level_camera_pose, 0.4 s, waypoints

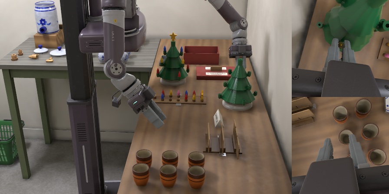R 30 622 1143, 62 77 -13, -20 0 -98, 34. L 414 677 1679, 0 83 -56, -100 0 0, 10. Base. Camera 805, -1 42 91, 100 3 0
R507656536562577487480500402034 L603669670500583444400500500010 B500500500

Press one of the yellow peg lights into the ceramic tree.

L603669670500583444400500500023
